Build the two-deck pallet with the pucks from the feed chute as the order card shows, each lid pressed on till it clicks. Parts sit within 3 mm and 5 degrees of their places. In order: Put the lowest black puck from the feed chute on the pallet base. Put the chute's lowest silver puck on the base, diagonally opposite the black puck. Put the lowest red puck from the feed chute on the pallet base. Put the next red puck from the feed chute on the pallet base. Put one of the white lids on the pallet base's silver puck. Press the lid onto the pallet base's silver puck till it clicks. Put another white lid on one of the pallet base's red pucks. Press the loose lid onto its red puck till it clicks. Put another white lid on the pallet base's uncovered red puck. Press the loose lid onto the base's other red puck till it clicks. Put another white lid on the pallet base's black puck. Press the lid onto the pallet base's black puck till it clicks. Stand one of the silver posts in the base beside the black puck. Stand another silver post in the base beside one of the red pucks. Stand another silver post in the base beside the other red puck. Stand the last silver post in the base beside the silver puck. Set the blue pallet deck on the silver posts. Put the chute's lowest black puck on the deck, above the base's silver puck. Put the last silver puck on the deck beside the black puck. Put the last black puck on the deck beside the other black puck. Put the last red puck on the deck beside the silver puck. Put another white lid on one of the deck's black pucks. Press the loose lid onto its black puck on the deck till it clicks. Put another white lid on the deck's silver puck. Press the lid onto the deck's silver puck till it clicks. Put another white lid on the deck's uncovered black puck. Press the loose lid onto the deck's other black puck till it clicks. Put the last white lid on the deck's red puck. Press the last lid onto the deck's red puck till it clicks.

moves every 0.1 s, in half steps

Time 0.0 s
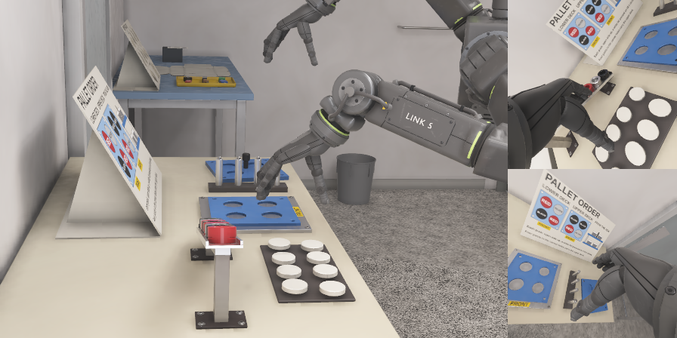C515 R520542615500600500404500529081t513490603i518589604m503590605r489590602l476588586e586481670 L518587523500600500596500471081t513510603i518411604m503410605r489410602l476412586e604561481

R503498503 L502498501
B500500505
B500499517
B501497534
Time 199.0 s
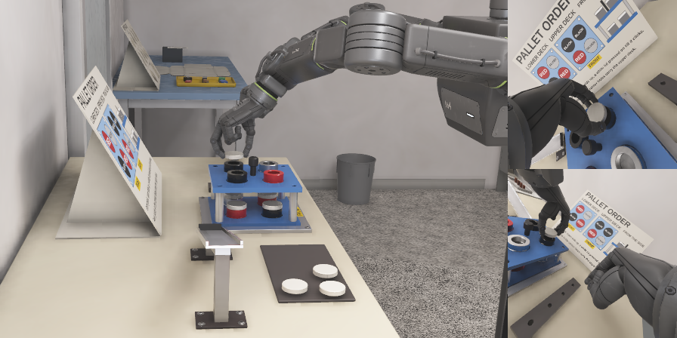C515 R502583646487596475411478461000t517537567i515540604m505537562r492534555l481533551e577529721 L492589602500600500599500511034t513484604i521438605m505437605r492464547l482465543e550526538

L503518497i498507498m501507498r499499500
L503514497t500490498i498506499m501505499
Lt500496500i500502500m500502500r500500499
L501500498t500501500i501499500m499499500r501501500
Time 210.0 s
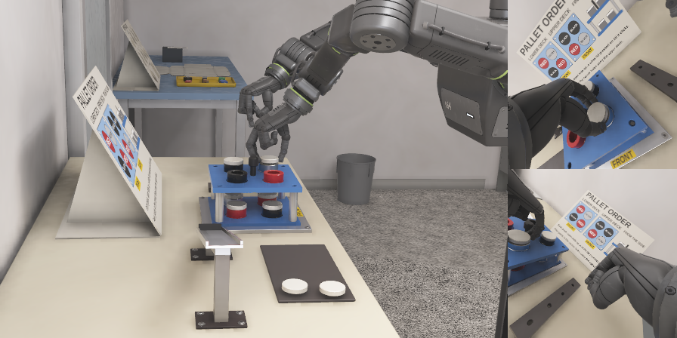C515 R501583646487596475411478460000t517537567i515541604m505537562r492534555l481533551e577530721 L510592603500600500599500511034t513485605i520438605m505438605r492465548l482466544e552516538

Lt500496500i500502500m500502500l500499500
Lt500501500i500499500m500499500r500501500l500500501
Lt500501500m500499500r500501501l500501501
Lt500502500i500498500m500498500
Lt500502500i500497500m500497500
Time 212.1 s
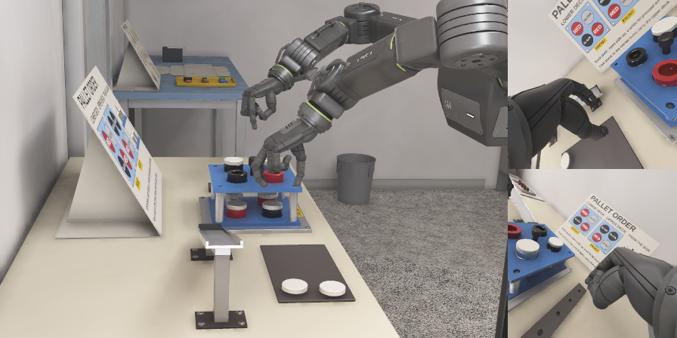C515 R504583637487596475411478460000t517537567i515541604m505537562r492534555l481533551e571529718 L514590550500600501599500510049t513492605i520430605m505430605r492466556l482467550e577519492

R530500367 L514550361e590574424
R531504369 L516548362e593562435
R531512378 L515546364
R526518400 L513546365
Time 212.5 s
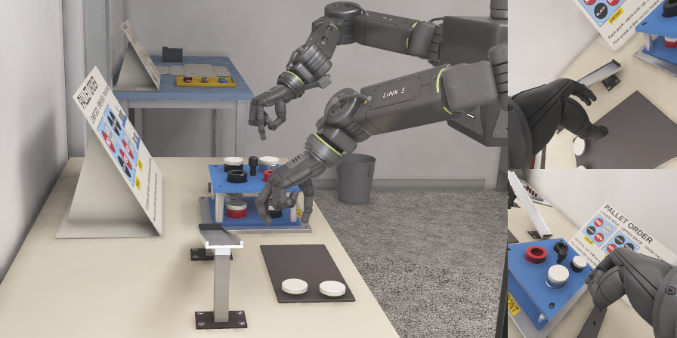C515 R508584614487596475411478460000t517537567i515541604m505537562r492534555l481533551e557529705 L516599526500600501599500510049t513492605i520430605m505430605r492466556l482467550e593530480

R519520424 L512546370e572538469
R510514456 L512540385
R507508480 L511534408
L507522441
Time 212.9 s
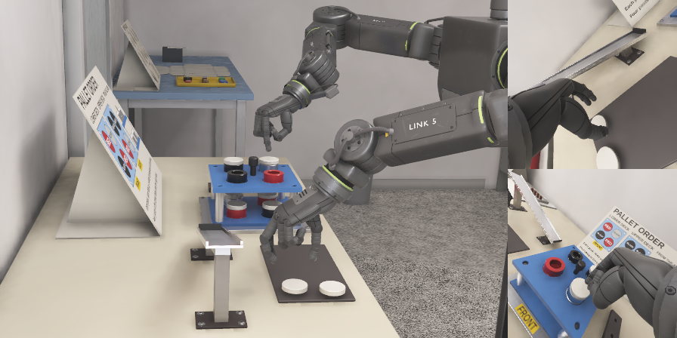C515 R510586604487596475411478460000t517537567i515541604m505537562r492534555l481533551e550531697 L518607505500600501599500510049t513492605i520430605m505430605r492466556l482467550e604535476

L504512467
hold
hold
L502498501
hold
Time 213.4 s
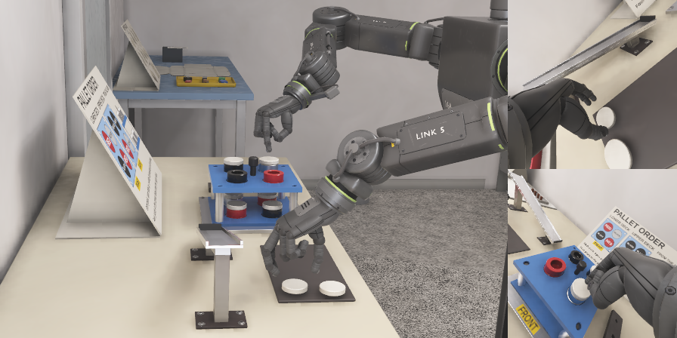C515 R510587604487596475411478460000t517537567i515541604m505537562r492534555l481533551e550531697 L518608501500600500599500510049t513492605i520430605m505430605r492466556l482467550e606536475

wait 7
R502500504 L502498504
hold
hold
L502498504
hold
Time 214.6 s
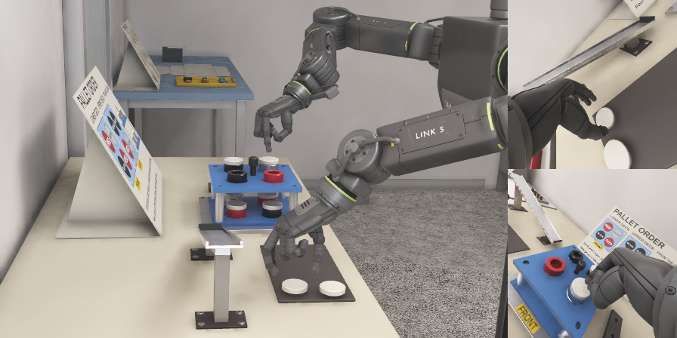C515 R510587604487596475411478460000t517537567i515541604m505537562r492534555l481533551e550531697 L518608501500600500599500510049t513492605i520430605m505430605r492466556l482467550e606536475

hold
R503506503 L502500501500494500500
R503514503 L504504501500488500500
R500524503 L504518501498486499500
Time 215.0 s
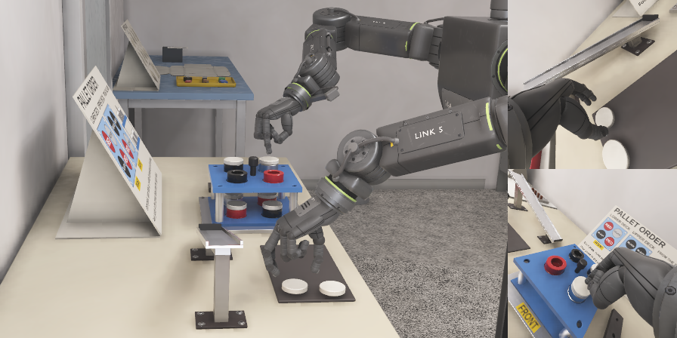C515 R511588604487596475411478460000t517537567i515541604m505537562r492534555l481533551e550532697 L518609501500600500599500514049t513492605i520430605m505430605r492466556l482467550e605536475

R500528503 L503530503498488499500
R502530501e495516493 L503534503
R502528501500502500500i499503501e495516493 L503530503500496500500
R503530503e495514493 L502518501
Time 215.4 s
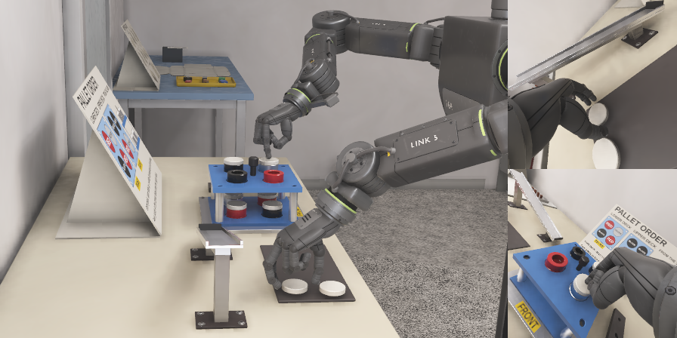C515 R510590604486596475411477461000t517537567i514540604m505537562r492534555l481533551e550534697 L519614501500600500598500519049t513492605i520430605m505430605r492466556l482467550e603538476

Lt500498500i500503500m500503500
L497504500t500495500i500505500m500505500
R499528502 L497504500
R499518502i500502501 Lt500495500i500505500m500505500
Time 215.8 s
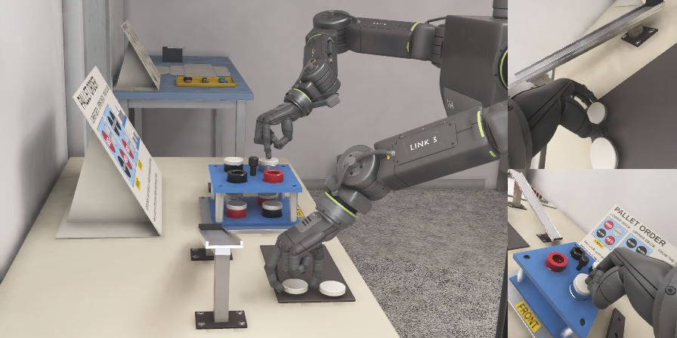C515 R511590604486596474411476461000t517537567i514541605m505537562r492534555l481533551e550534697 L519615501500600500598500519041t513488605i520435606m505435605r492466556l482467550e602538476

R500508503 Lt500496500i500506500m500505500
R500494503i500501500 Lt500496500m500505500
R499480507i500498499 Lt500501500i500506500m500501500
R497458526 Lt500497500i500502500m500501500
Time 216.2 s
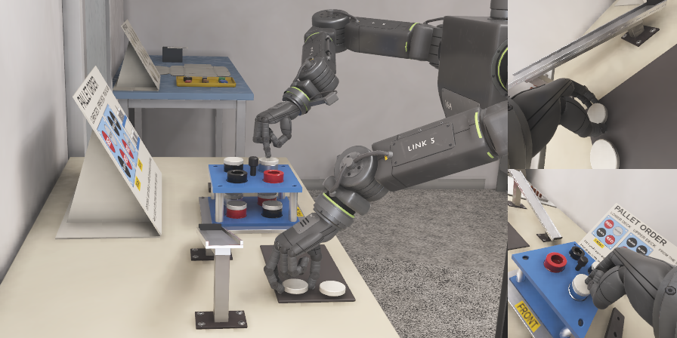C515 R510589605487596475411478461000t517537567i515540604m505537562r492534555l481533551e550533697 L518616501501600500598499519036t513488605i520440606m505438605r492466556l482467550e602538476

R495440550i500499500 L504496501t500490498i499503499m500503499r500500498l500500499
R488448583i500501501e556468567 L506486502t501484497i499505498m500506498l500500498
R480466611e573478579 L502470507r500500497l501500498
R475484630e584490583 L494444526t501486498i499508499m500508498l501499498
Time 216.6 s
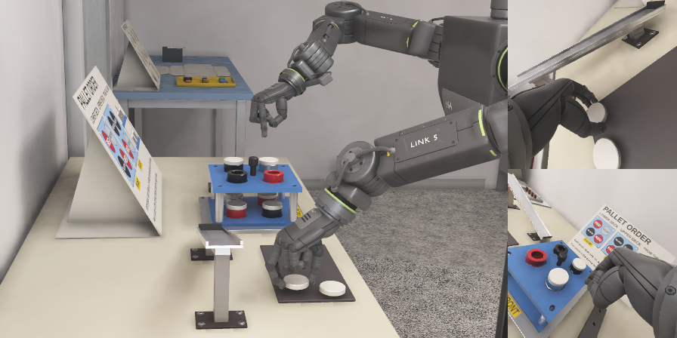C515 R507581619487596475411478461000t517537567i515540605m505537562r492534555l481533551e559528707 L518613501500600500598500519034t513485604i520439605m506438605r492466553l482467548e603538476

R473494636e587500577 L485420550i499508499r500500498l501499498
R475500630e581504565 L479406576500502500500r500500498l500500498
R476504616 L473404595t501485497r500500498l500500498
R483508590 L473410605500504500500
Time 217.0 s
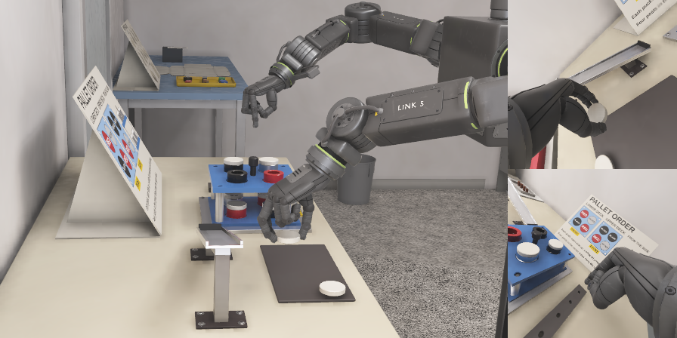C515 R503581640487596475411478461000t517537567i515540605m505537562r492534555l481533551e573529719 L514597514500600500598500518034t513485605i520440605m506439605r492466551l483467545e600533477

R489510561 L470414611500504500500r499500498l500500498e425458537
R496508533 L467428618500504500500e419452544
R498504514 L464444624500504500500
L462466630500504500500r500499498l500499499
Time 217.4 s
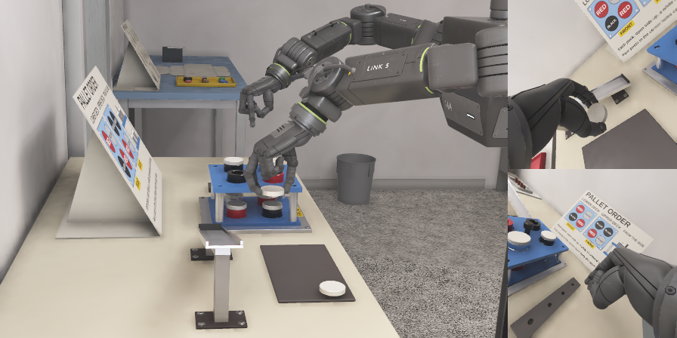C515 R502583646487596475411478461000t517537567i515540605m505537562r492534555l481533551e577530722 L508586535500600500599500516033t513485605i520440605m506439605r491467549l482467544e586526484

L462484633500504500500
L464496634500504500500e403486586
L464500634502504501500e409492591
L464500634502506501500e415492599
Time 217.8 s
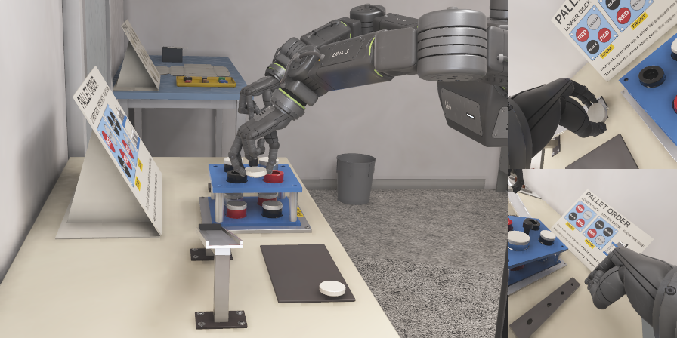C515 R502583647487596475411478461000t517537567i515540605m505537562r492534555l481533551e577530722 L502585558501600500599499514033t513485605i520440605m506439605r492466548l482466543e570523498

L464502631
L467508621502504501500
L470514608502504501500
L479518581
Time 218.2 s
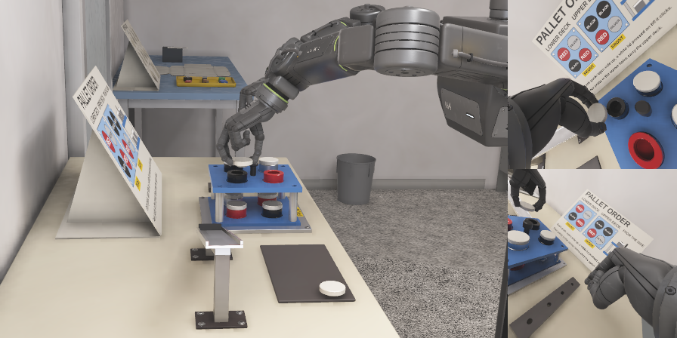C515 R502583647487596475411478461000t517537567i515540605m505537562r492534555l481533551e577530722 L496586579501600500599499511033t513485605i520440605m506439605r492466548l482466543e558524515

L486516554
L494510526
hold
hold
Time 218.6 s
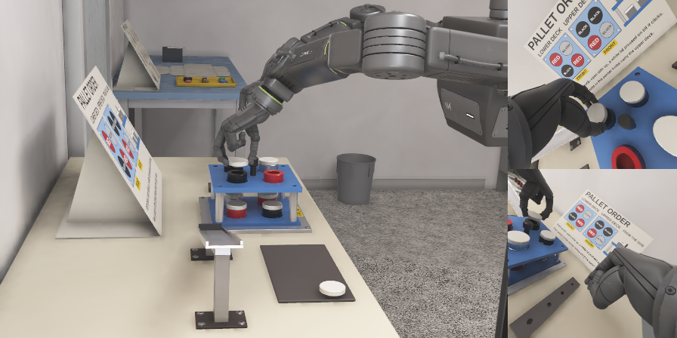C515 R502583647487596475411478461000t517537567i515540605m505537562r492534555l481533551e577530722 L494588584501600500599499511033t513485605i520440605m506439605r492466548l482466543e554526522

hold
hold
hold
hold
L503498497
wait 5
R504498495 L502500494
Le500492503
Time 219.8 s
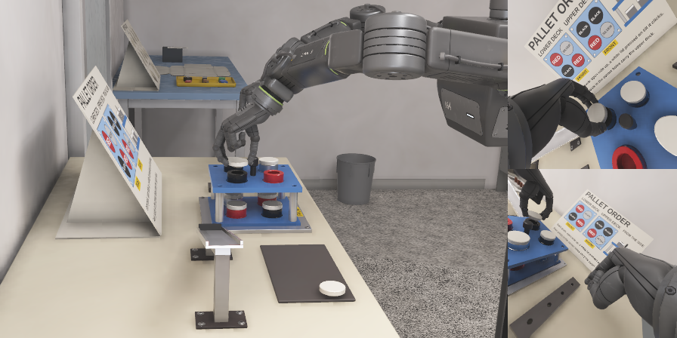C515 R502583647487596475411478461000t517537567i515540605m505537562r492534555l481533551e577530722 L494588584500600500599499511033t513485605i520440605m506439605r492466548l482466543e555526521

hold
R503498497
hold
hold
L503502500
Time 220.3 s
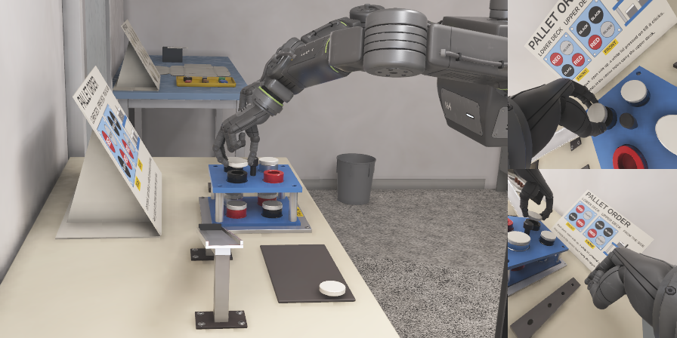C515 R502583646487596475411478461000t517537567i515540605m505537562r492534555l481533551e577530722 L494588583500600500599500511033t513485605i520440605m506439605r492466548l482466543e555525522

L502508501
L500514503
L502520501
L503518500t502485497m499507498r500499499l500499500
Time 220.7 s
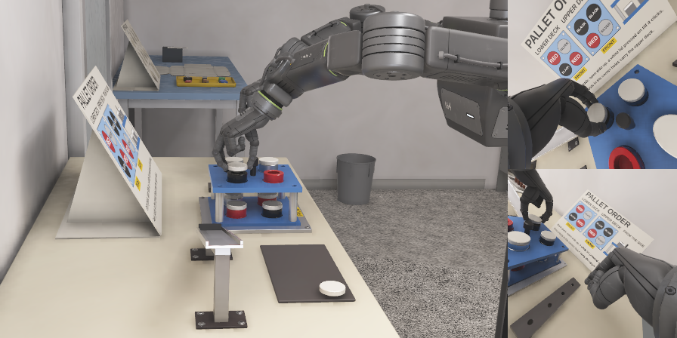C515 R502583646487596475411478461000t517537567i515540605m505537562r492534555l481533551e577530722 L494591584501600500599499511033t513485605i520440605m506439605r492466548l482466543e554526522

L501512498t502489498i500505499m499505498
Lt500496500i500502500m500502500r500499500
L501498498t499500500i500499500m501499500r500501501l500501500
Lt499501500m501498500
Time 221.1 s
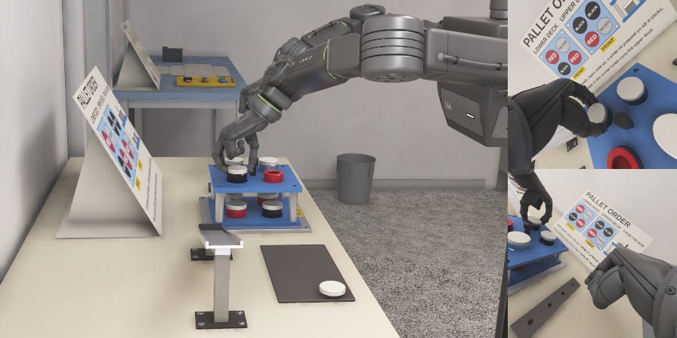C515 R502583646487596475411478461000t517537567i515540605m505537562r492534555l481533551e577530722 L494592584500600500599499511036t513487605i520439606m506438605r492465548l482466543e554527522

Lt500501500i500498500m500498500r500501500
Lt500502500i500497500m500498500
Lt500505500i500493500m500494500r500500501l501500501
L504492498t500505500i500493500m500494500r500500503l500500501
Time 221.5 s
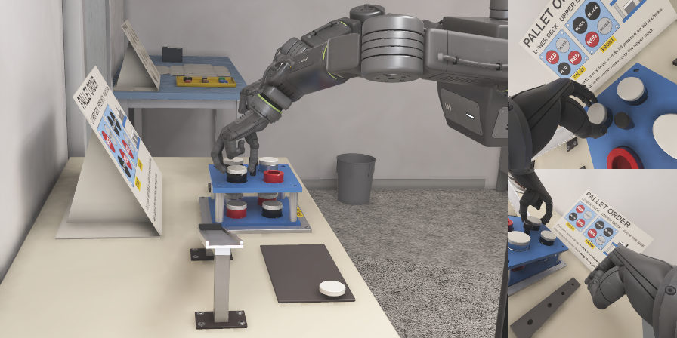C515 R502583646487596475411478461000t517537567i515540605m505537562r492534555l481533551e577530722 L494592584501600500599499511044t513490605i520434606m506433605r492466548l482466544e554527522

L505482497t500503500l501501504
L508466491r500500505l500501503
R502496494 L511454478
R501490483 L524452450r500500504l500500501
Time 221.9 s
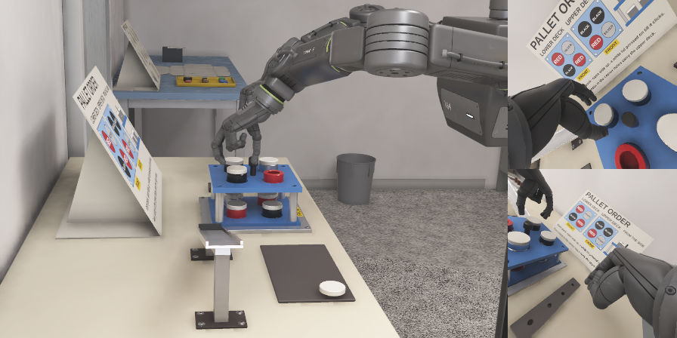C515 R502582646487596475411478461000t517537567i515540605m505537562r492534555l481533551e577530721 L495586582500600500599500511049t512492605i520430606m506430605r492466553l482467547e555525521

R499484463 L537458421r500500502l500500501
R496480429 L550480396l500500501e557484407
R492480397 L557500381500500500500r500500501l500500501e569496399
R487486375 L561522374l500500501e577510398
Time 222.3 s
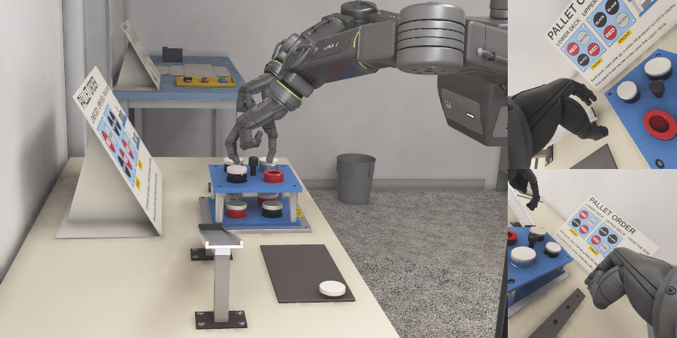C515 R500580634487596475411478461000t517537567i515540605m505537562r492534555l481533551e570527717 L503583565500600500599500511049t512492605i520430606m506430605r492466555l482467548e564522506

R486492364 L561536374l501500501e583520403
R486494361 L561544374l501500502
R489498360e414494397 L562548375
R489500360e420496387 L562548375498500499500l500500501
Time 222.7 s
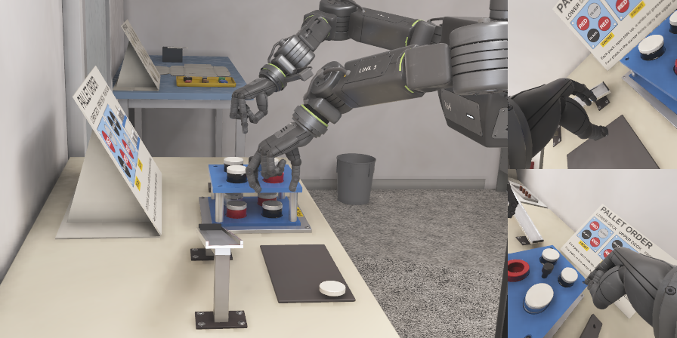C515 R497579610488596475410479461000t517537567i515540604m505537562r492534555l481533551e554525701 L512591543500600500599500510049t512492605i520430606m506430605r492466556l482467550e579526489

R489504363e428502380 L561548377
R488520373e440516388 L561548377
R490534390e452524398 L560548378
R493540421 L561546379
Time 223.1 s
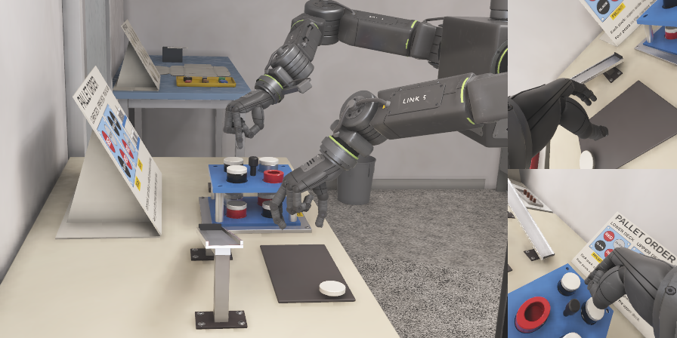C515 R495583589488596476411479461000t517537567i515540604m505537562r492534555l481533551e543527682 L522599521500600500599500510049t512492605i520430606m506430605r492466556l482467550e599532478

R495532449 L559546382
R498518477 L554542394
L546536411
L534526437
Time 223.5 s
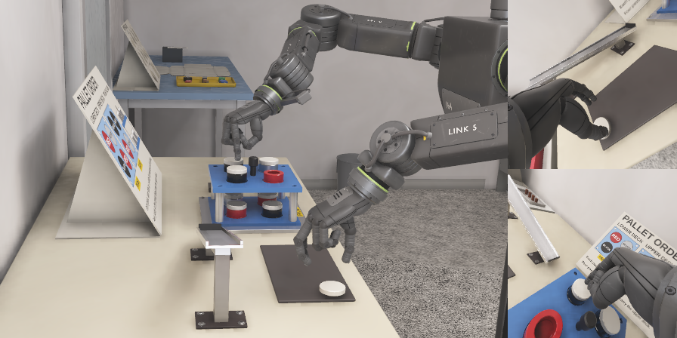C515 R494586584487596475411478461000t517537567i515540604m505537562r492534555l481533551e540530675 L531606503500600500599500510049t512492605i520430606m506430605r492466556l482467550e617538473

L522516461
hold
hold
hold
L502498501
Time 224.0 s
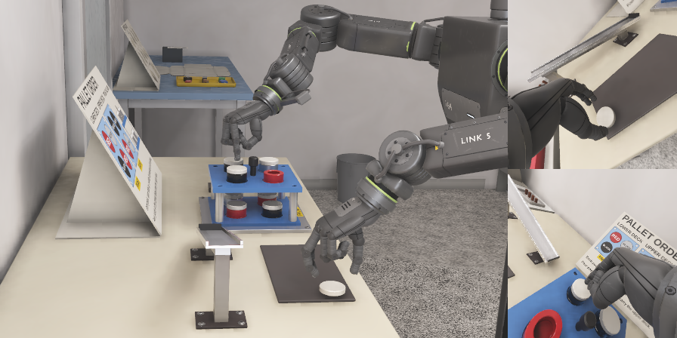C515 R494586584487596475411478461000t517537567i515540604m505537562r492534555l481533551e540530675 L533608500500600500599500511049t512492605i520430606m506430605r492466556l482467550e621539473

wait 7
R502500504 L501498506
hold
L501498506
R502498504
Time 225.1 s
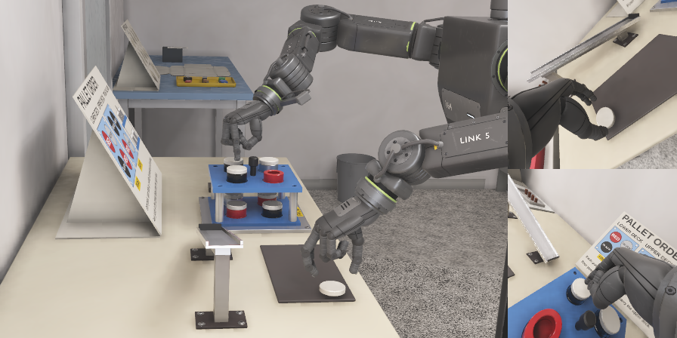C515 R494587584487596475411478461000t517537567i515540604m505537562r492534555l481533551e540530675 L533608500500600500599500511049t512492605i520430606m506430605r492466556l482467550e621539473

hold
hold
R503506503 L503508503
R503514503 L503520503
R503524503 L502534501
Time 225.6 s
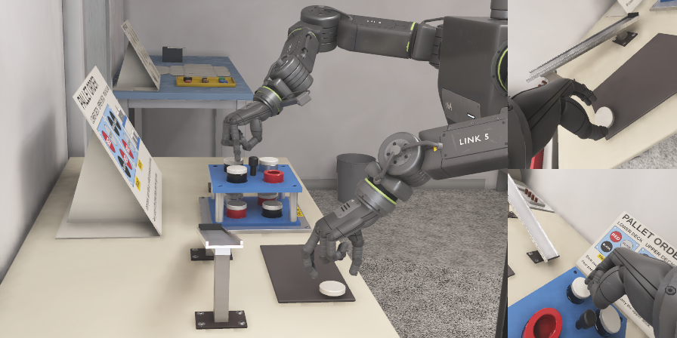C515 R494587584487596475411478461000t517537567i515540604m505537562r492534555l481533551e540531676 L533609500500600500599500511049t512492605i520430606m506430605r492466556l482467550e620539473

R502528501 L502538501
R502530501 L502528501
R502528501 L502516501t500498500i500502500m500503500
R503528503 L502506501t500495500i500504500m500505500
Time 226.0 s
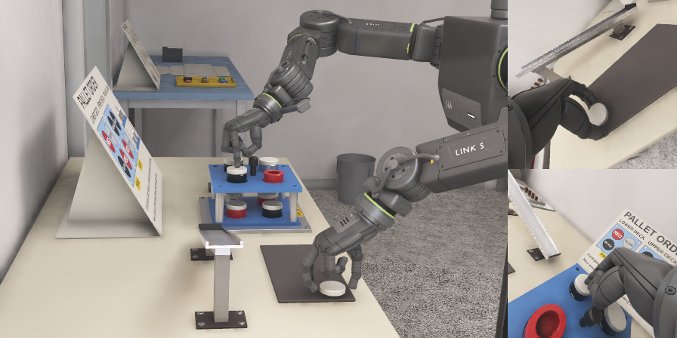C515 R494590584486596475411477461000t517537567i515540604m505537562r492534555l481533551e540533675 L533615500500600500599500511048t512492605i520431606m506431605r492466556l482467550e618539473

R502528501 L499506502i500504500
Ri499502501 Lt500496500i500505500m500505500
R499526502 L497502500500500500500t500496500i500506500m500505500
R500516503 Lt500496500i500506500m500505500
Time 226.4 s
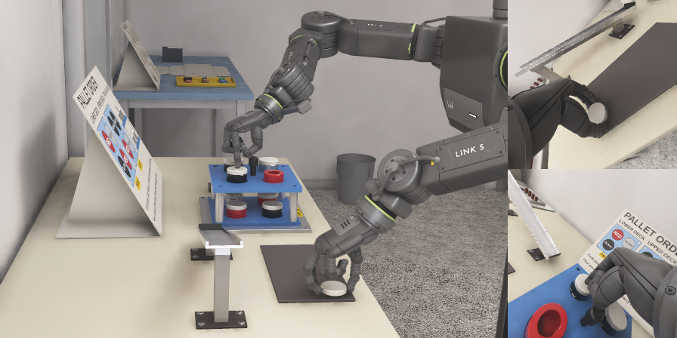C515 R495590584486596474411476461000t517537567i514540605m505537562r492534555l481533551e540534675 L533615500500600500599500511038t513487605i520436606m506437605r492466556l482467550e617540473

R500506503i500501500 Lt500499500i500506500m500501500
R500494503500500497500e502484501 Li500502500m500501500
R500480503i500499500e502480501 L500496503t500493499i499503499m500503499r500500499
R504458511i500501500e505468509 L502486504t501486498i499504499m499505499r500500497l500500498
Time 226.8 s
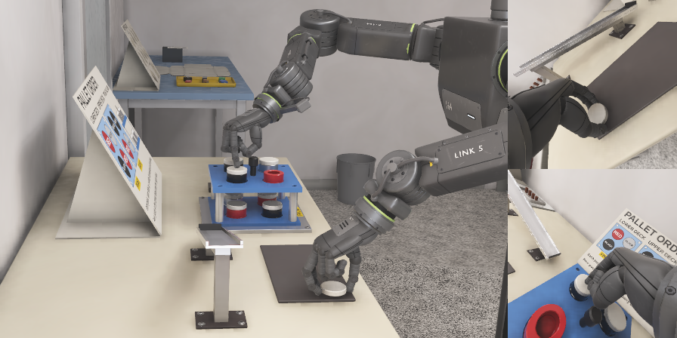C515 R494590584487596475411478461000t517537567i514540604m505537562r492534555l481533551e540532675 L532616500500600500599500511036t512487605i520440606m506438605r492466556l482467550e618540473

R506438524i500499500 L504470508t501488498l501500498
R511446556i500500501 L498442527i499506499m500506498
R512466588 L492418550r500500498l501500498
R513486615e546486598 L482406578r500500498
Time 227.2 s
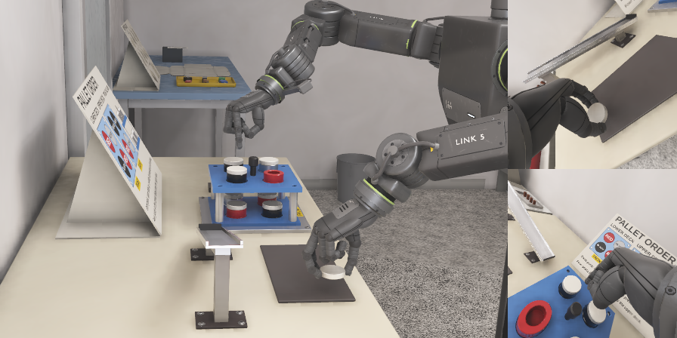C515 R495581592487596475411477461000t517537567i515540605m505537562r492534555l481533551e544527683 L532608503500600500599500511034t513486604i520440606m505439605r492466553l483467548e619538473

R515496632 L479406597t501489499r500500498l500500498
R517500639 L476408607t501487498i500506499r500500498l500500498
R518500640 L476412613t501485497i499507498m499507498r500500498
R518500640e584500599 L473426620r500500498l500500498
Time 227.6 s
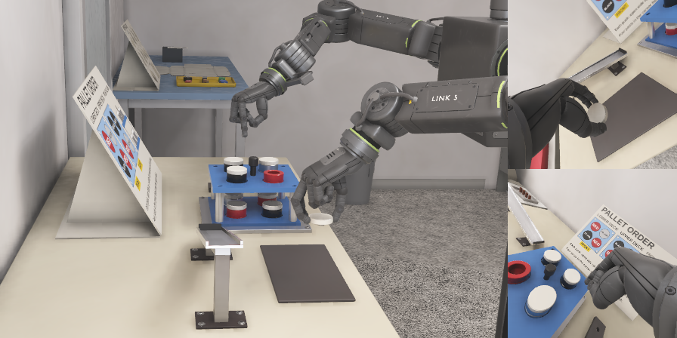C515 R498581614487596474411477461000t517537567i515540604m505537562r492534555l481533551e555527702 L528592521500600500599500511034t513486605i520440606m506439605r492466550l483467545e609534475

R517500639 L472444628r500499498l500499498
R516502633 L470466633e374460554
R515504622 L468484635e371462570
R513508597 L468494635
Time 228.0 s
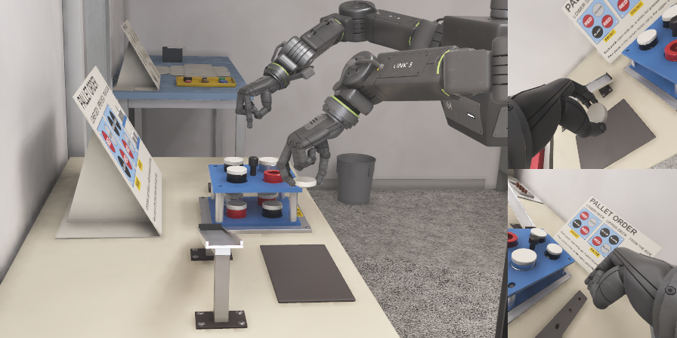C515 R501581637487596474411477461000t517537567i515540604m505537562r492534555l481533551e571528717 L522584543500600500599500511034t513485604i520440605m505439605r492466548l482466543e588527483

R509512570 L470498636r499499499l500499500e379468595
R506508539 L470500636e388452610
R505506519 L470502633e399446621
L472506625e414462619
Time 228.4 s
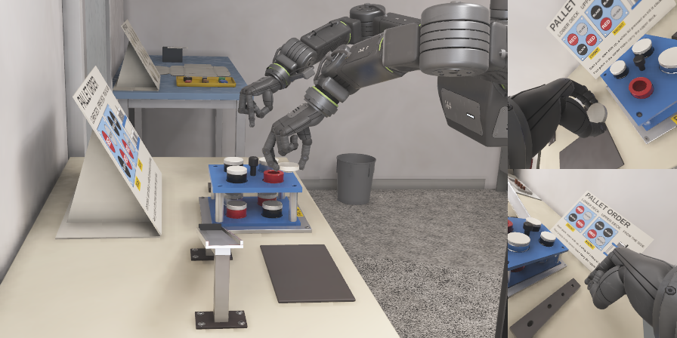C515 R502583646487596474411477461000t517537567i515540604m505537562r492534555l481533551e577530722 L517585566500600499599500511034t513485604i520440605m505439605r491465548l482465543e568520501

L475512614e431470614
L481516591e450482591
R503498497 L487516565e465494570
L493510536
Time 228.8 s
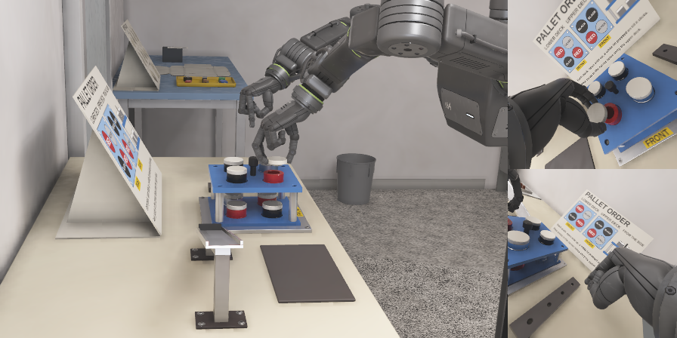C515 R502583647487596474411478461000t517537567i515540604m505537562r492534555l481533551e578530722 L513587584500600499599500511034t513485604i520440605m505439605r491465548l482465543e558516518

Lt500485497r500499499l500499499
hold
hold
hold
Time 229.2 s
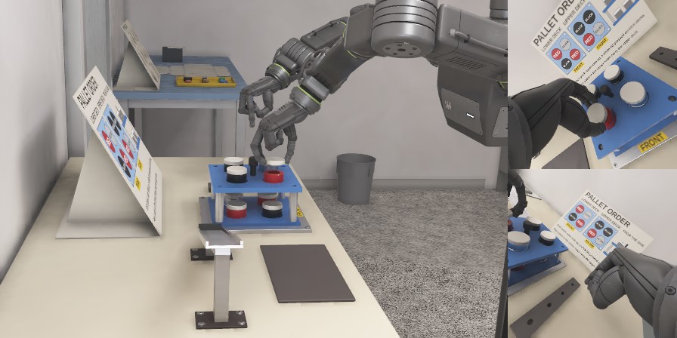C515 R502583647487596474411478461000t517537567i515540604m505537562r492534555l481533551e577530722 L512588586500600500599500511033t512485604i520440605m505439605r491464547l482464542e557516520

hold
hold
L503500497
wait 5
R504498495 L503500497
L502500494
